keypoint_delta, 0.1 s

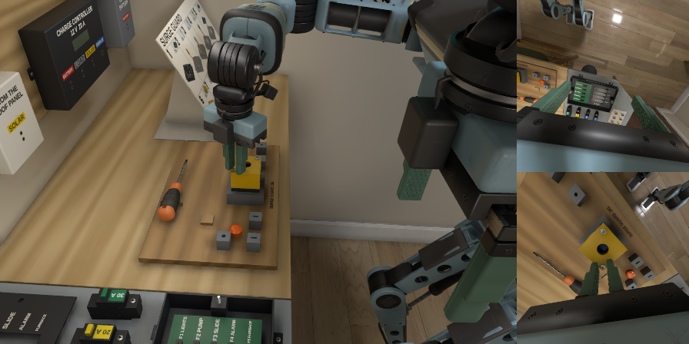R -34 471 619, 0 100 0, 83 0 -56, 16. L 142 227 210, 0 100 0, -1 0 -100, 110. Base. Camera 578, 1 62 79, 100 -2 0

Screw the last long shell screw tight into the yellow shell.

R500500501500500498500500499 L500500500 B500500500
